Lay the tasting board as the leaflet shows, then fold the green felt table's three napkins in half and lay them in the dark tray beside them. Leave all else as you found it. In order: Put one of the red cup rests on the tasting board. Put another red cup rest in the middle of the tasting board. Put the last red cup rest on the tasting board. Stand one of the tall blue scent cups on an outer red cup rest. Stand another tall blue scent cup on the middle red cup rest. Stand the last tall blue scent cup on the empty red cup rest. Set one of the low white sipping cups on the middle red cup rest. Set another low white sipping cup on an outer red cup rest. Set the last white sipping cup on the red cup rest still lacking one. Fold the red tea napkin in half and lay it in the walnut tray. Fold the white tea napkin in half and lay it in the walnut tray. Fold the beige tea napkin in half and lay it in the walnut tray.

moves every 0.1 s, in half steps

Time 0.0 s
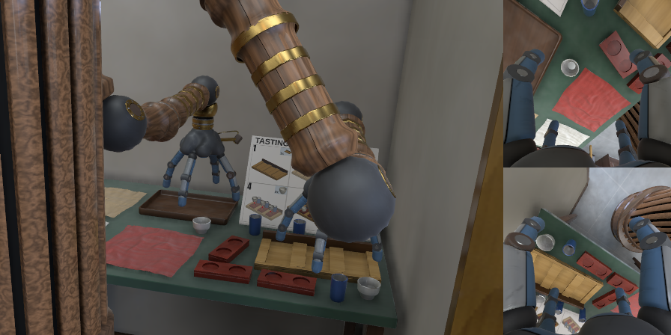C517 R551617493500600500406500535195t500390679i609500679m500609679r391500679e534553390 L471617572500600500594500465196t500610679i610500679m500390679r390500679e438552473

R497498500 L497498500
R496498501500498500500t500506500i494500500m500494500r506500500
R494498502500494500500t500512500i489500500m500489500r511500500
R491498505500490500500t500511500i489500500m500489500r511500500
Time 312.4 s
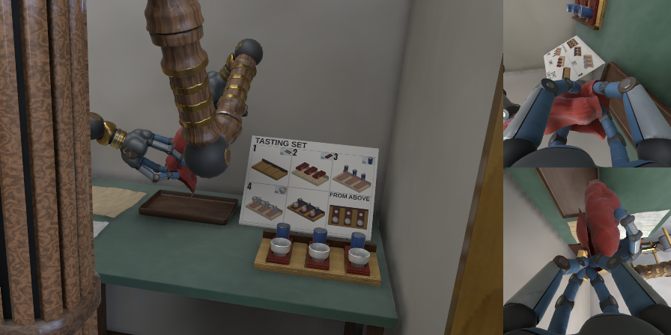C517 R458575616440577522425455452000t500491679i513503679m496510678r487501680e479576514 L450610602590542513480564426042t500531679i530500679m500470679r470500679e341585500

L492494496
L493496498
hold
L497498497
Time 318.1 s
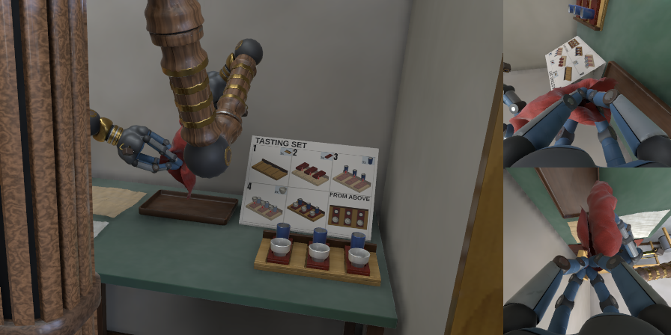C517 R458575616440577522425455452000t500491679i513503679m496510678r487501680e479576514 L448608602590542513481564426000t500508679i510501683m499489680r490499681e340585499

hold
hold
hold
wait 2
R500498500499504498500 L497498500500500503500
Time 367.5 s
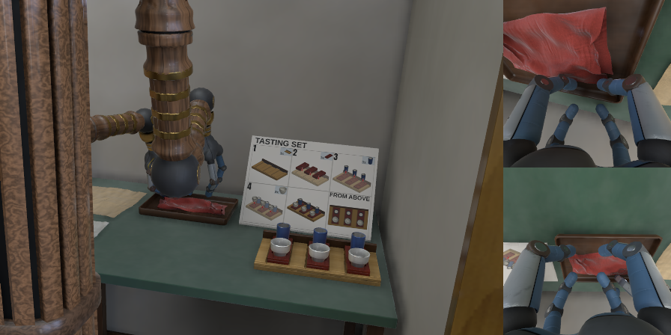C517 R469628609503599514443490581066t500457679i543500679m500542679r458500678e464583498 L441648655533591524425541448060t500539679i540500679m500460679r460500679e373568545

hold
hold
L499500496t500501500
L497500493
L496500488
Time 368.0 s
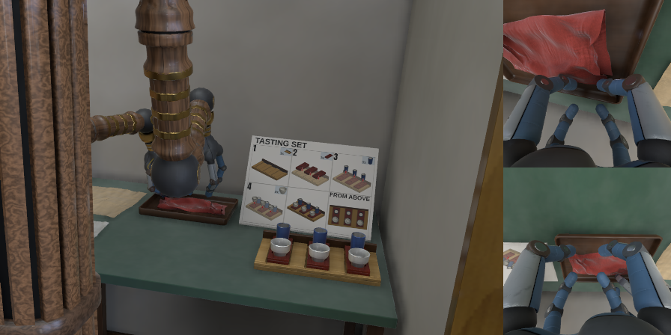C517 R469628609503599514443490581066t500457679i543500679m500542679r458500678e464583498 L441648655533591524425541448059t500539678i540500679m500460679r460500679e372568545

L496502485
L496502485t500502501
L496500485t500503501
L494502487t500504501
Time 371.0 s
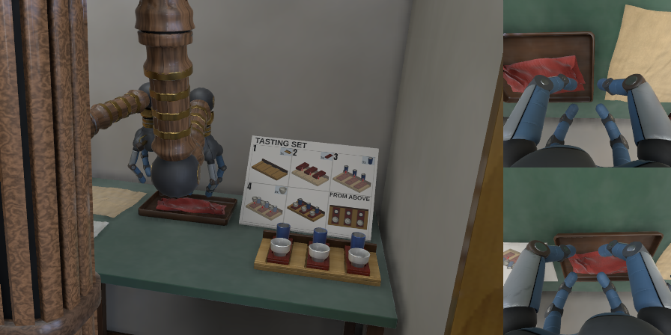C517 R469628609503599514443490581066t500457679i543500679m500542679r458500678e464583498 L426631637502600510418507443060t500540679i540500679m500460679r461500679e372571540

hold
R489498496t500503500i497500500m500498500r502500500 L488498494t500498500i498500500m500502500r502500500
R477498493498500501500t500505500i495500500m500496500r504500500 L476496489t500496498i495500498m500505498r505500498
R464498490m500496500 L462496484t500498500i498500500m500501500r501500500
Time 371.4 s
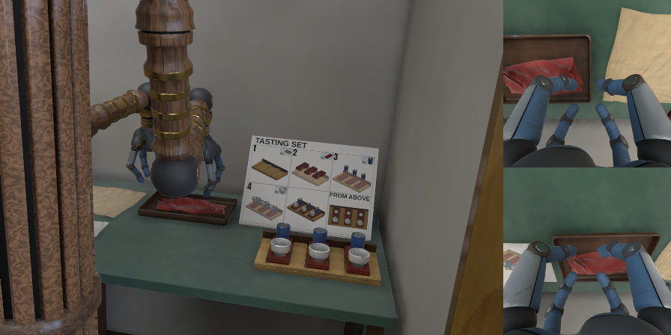C517 R467628609502599513443490581061t500460679i541500679m500541679r459500678e463583497 L423631636502600509418507443057t500538679i538500678m500462678r462500678e371572539

R454498488497500500500t500503499i495500498m500496499r504500499 L449498482
R443500484497500500500t500509497i487500495m500487496r512500496 L438498478498500501500m500499501
R433500484496500501500t500501500i498500500m500499500r501500500 L430496474
R431500484496500501500t500504499i494500498m500494498r506500498 L428496473497500500500
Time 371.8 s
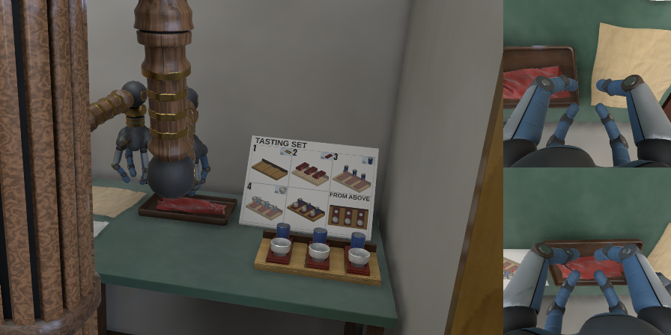C517 R455628606502599511443492582046t500467677i531500676m500532676r467500676e461583497 L411630631502600509418506443056t500538679i537500679m500462679r462500679e364576533

R433500484496498501500t500495502i507500503m500506503r495500503 L428498473
R432502483m500504502r496500502 L429498472496500501500
R432502483497500503500i506500502 L429496472
R432500483494500502500 L429496472
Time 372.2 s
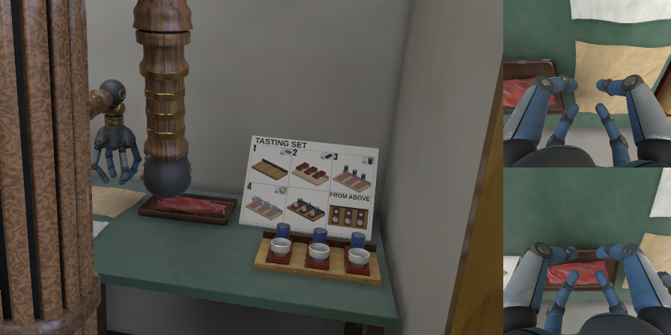C517 R441629602502600508442494582055t500462679i537500679m500537679r463500679e459583496 L395630626502600507418505443056t500538679i537500679m500462679r462500679e356580526

R435500483 L428498471498500501500
R434504481497500503500 L429500469497500503500
R435508480497500503500 L431504465
R434508478496500501500 L434508463497498503500
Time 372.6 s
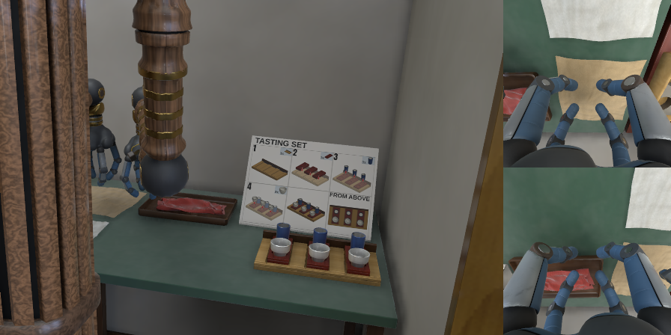C517 R426630598501600505442496582055t500462679i538500679m500537679r463500679e457583498 L380630619501600506418504443056t500538679i537500679m500462679r462500679e350583518

R436510477 L438510458496498501500
R438514478498500501500 L439512456
R437516476 L441516455497500503500
R439514475497500503500 L443516454
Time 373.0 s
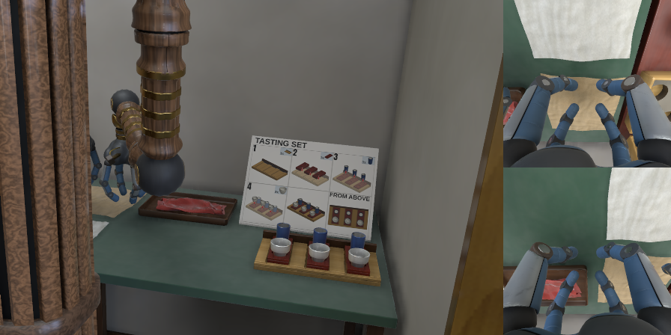C517 R412633593501600504443498582055t500462679i538500679m500537679r463500679e455583498 L367633610501600503418503442056t500538679i537500679m500462679r462500679e344585508

R439516475 L443516454497500500500
R438516478498500501500 L443518454497500500500
R440516476498500501500 L445516454496500501500
R447512478497500503500 L449514459
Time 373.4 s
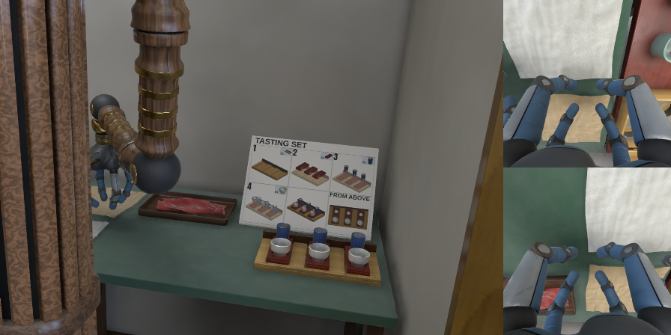C517 R398637588501600502443499582055t500462679i538500679m500537679r463500679e452582500 L354637600501600501418501442056t500538679i537500679m500462679r462500679e338585498

R457510481 L458512464
R469508487 L470508473498500501500
R478504489 L479504481
R491502495 L490502490
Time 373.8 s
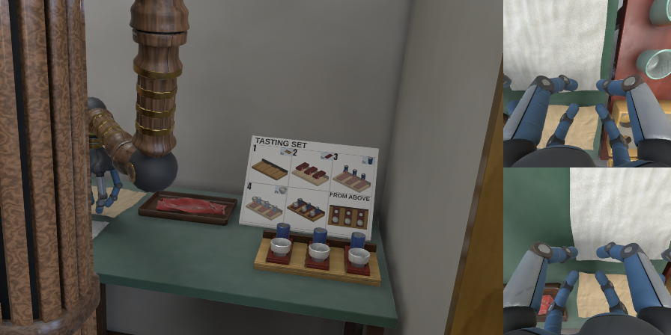C517 R391639585500600500443500582055t500462679i538500679m500537679r463500679e451582501 L347639594500600500418501442056t500538679i537500679m500462679r462500679e336585491

hold
hold
hold
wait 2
R503498497 L503498497
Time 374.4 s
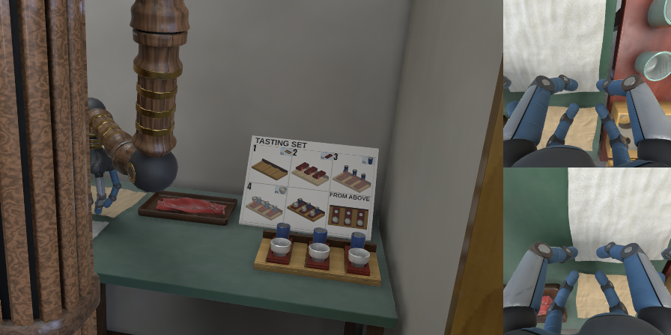C517 R390639585500600500443500582055t500462679i538500679m500537679r463500679e451582501 L346639594500600500418500442056t500538679i537500679m500462679r462500679e336585491

R505498496 L505498496
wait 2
L502498499
hold
R502502499 L502500499
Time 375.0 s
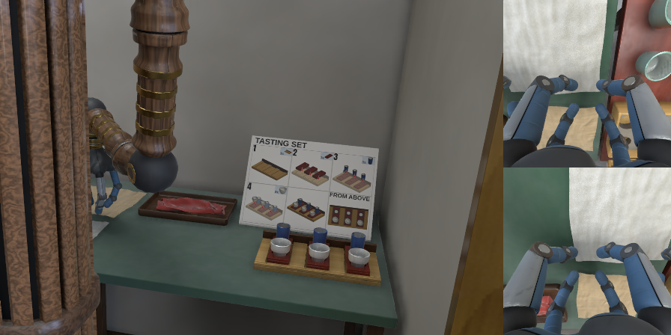C517 R391639585500600500443500582055t500462679i538500679m500537679r463500679e451582501 L347639594500600500418500442056t500538679i537500679m500462679r462500679e336585491

R502506499 L500504497
R502510499 L502510496
R500514497 L501514494
R500520497 L501518494
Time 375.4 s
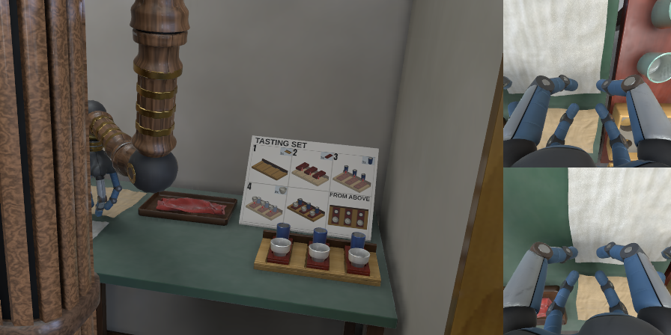C517 R391641585500600500443500582055t500462679i538500679m500537679r463500679e451582500 L346641593500600500418500442056t500538679i537500679m500462679r462500679e335585491

R500524497 L501524494
R500528497500498500500 L501528494
R502528496 L501528494
R502526499500500500500 L502524493
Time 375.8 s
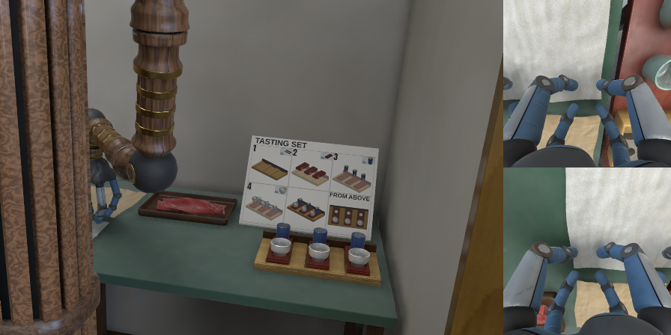C517 R390648585500600500442500582055t500462679i538500679m500537679r463500679e451582500 L346647592500600500418500442056t500538679i537500679m500462679r462500679e335585489

R502522499 L502520493
R500516497 L501516494
R502512496500500500500 L500512497
R502506496 L500506497
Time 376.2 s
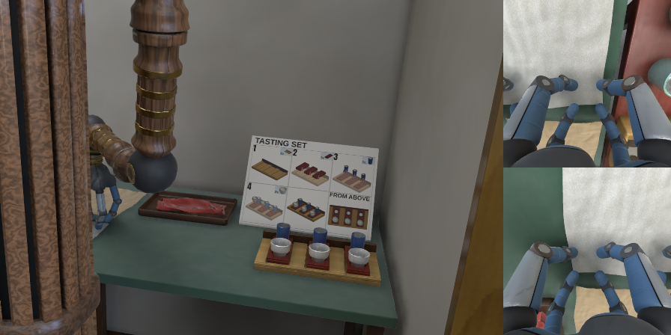C517 R390652585500600500442500582055t500462679i538500679m500537679r463500679e451582500 L346652592500600500418500442056t500538679i537500679m500462679r462500679e335585488

R502502499
hold
hold
hold
L503500497
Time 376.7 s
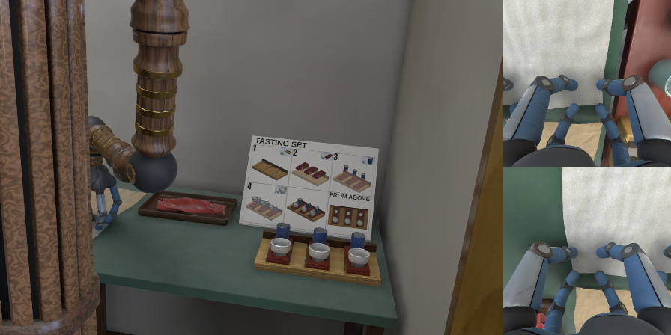C517 R390652585500600500442500582055t500462679i538500679m500537679r463500679e451582500 L346652592500600500418500442056t500538679i537500679m500462679r462500679e335585488

R500502497 L503502497
R500504497 L502504499
R502506499 L500504497
R502506499 L500504497
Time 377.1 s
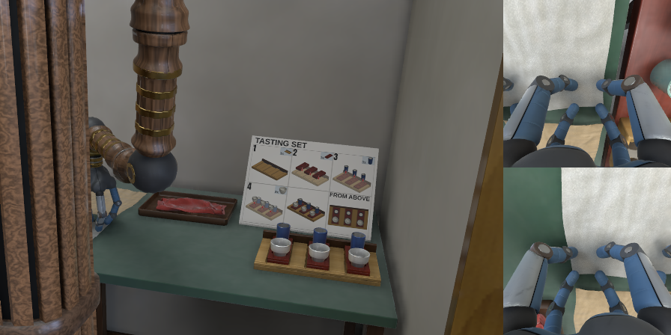C517 R390653585500600500442500582055t500462679i538500679m500537679r463499679e451582500 L346653592500600500418500442056t500537679i537500679m500462679r462500679e335585488

R502506499 L502506499
Rm500501500
Lt500501500
Rr499501501 L502504499500502500500
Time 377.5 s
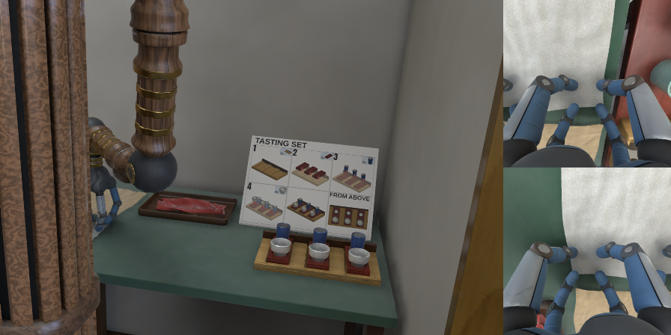C517 R390653585500600500442500582055t500462679i538500678m500537679r463499678e451582501 L346653592500600500418500442056t500538679i537500679m500462679r462500679e335585489

Li501500500
L500504497500500500500
Rt500505500i496501501m500496501r504501501 Lt500496500i496500500m500504500r504500500
R500506497m500496500r504501500 L502504499
R500506497t500505500i495500500m500495500r505501500 Lt500495500i496500500r505500500
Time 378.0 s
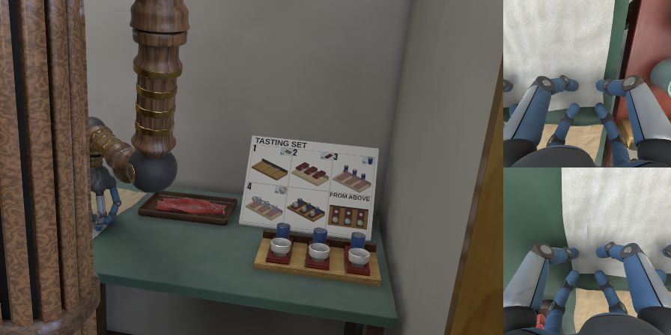C517 R390653585500600500442500582050t500466679i537500679m500535679r464499679e451582501 L346653592500600500418500443052t500536679i535500679m500464679r465500679e335585489

Rt500505500i500501500m500494500r506501500 L502506499t500495500i495500500m500504500r505500500
R503504497t500505500r505500500 Lt500500501m500504500r505500500
R503504497t500505500m499494500r505500500 Lt500501500i495500500m500505500r505500500
Rt500506500i501500500m499493499r506500500 L500506497i495500500m500499500r505500500
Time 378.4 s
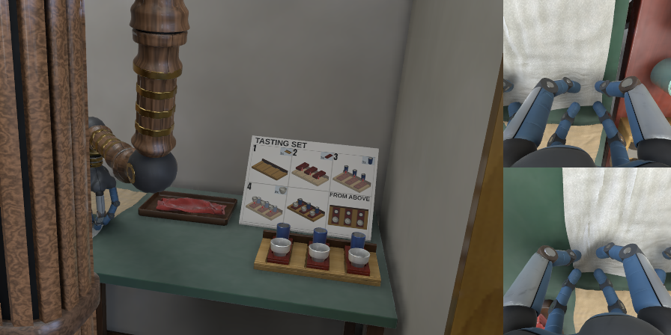C517 R390653585500600500442500582041t500472679i537500679m501532680r470500679e451582500 L347653592500600500418500443049t500534679i530500679m500466679r470500679e335585489

R502506496t500505500m499493499r505500500 L499504496i495500500m500499500r505500500
Rt500506500m499493499r506500500 Li495500500r505500500
Rt500506500m498492499r506500500 Li495500500r505500500
Rt500506500r506500500 L500504497i495500500r505500500
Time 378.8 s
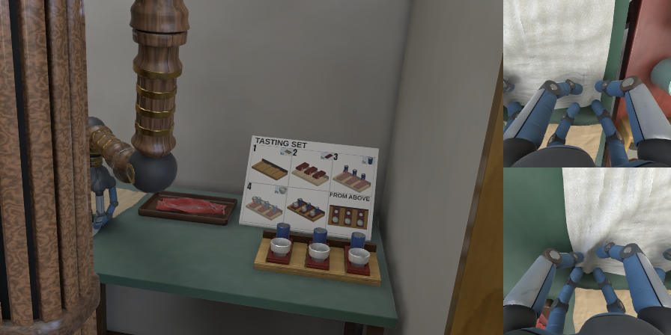C517 R390653586500600501442499582030t500479679i537500679m502528680r476500679e451582500 L347653592500600500418500443049t500534679i525500679m500465679r476500679e335585489

Rt500506500m498492499r506500500 L500506497i495500500r505500500
Rt500506500m498497499r506500500 Li495500500r506500500
Rt500506499r507500499 L500504497i494500500r506500500
Rt500506499r507500499 Li494500500r506500500
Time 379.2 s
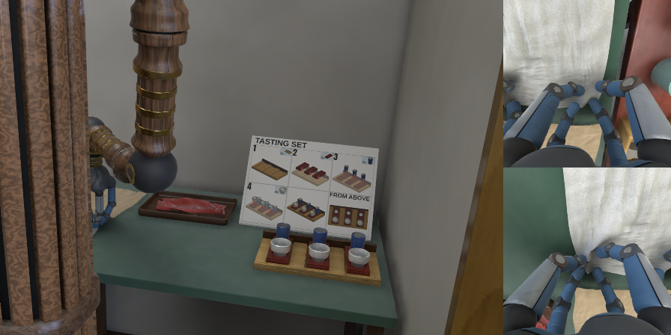C517 R390653586500600501442499582021t500486679i537500679m502527680r483500680e451582500 L347653592500600500418500443050t500534679i520500679m501465679r482500679e335585489

Rt500506500r506500500 Li494500499r506500499
Rt500505500r501500500 Li494500499r506500499
Rt500506499 Li494500500r506500500
Rt500506499i499500500m499497499r503499499 Li494500500r505500500
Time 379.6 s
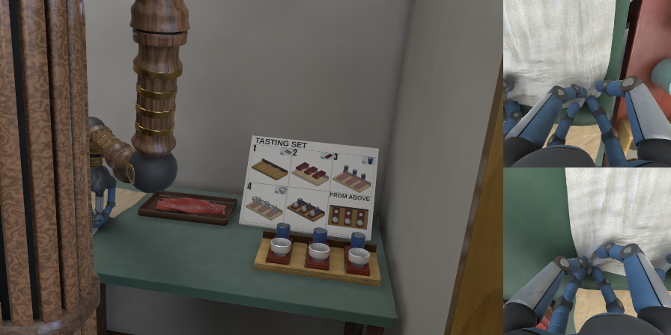C517 R390653585500600500442500582017t500490680i537500679m501526680r485502680e451582500 L347653592500600500418500443050t500535679i514500679m501465679r488500679e335585489

Rt500512492i484500493m499482491r518498490 Li494500500r505500500
Rt500522485i469500485m500468481r533498479 L499506498i493500499r507500501
Rt500529478i462500478m500462474r542497468 Li492500501r507500501
R500504497t500527480i474500484m498469477 Lt500499500i495500500m499501500r507500500
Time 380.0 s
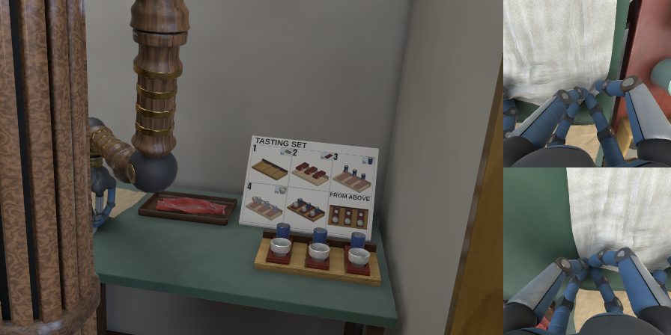C517 R390653585500600500442500582002t500495678i515499669m502516675r488504678e451582501 L347653592500600500418500443050t500535679i510500681m500465679r494500681e335585489

Ri484501490m498469478 L497508497t500489496i482500488m500516494r517500488
Rr539496470 L497508497t500478489i468500473m500531484r534500474
R500506497 L499506498t500473485i458500463m500538477r544500464
Lt500482490i457501465m500526484r545500467
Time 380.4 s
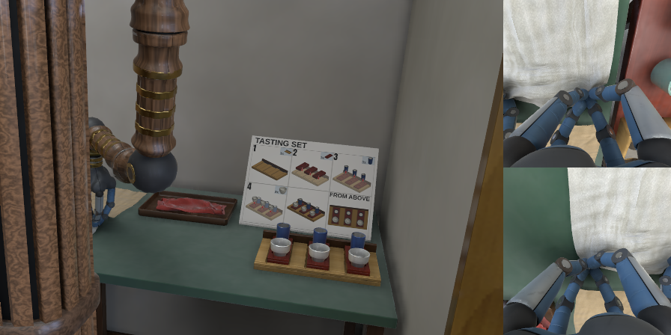C517 R390653585500600500442500582001t500495677i513499669m502516675r488505678e451582501 L347653592500600500418500443007t500514669i508500680m500488669r496501680e335585489

R502506496 Lt500492496i455500467m500516490
Li453499468r545499466
R502498499 L502500499t500513510i493499499m499487510r503499499
Lt500512509m500488509
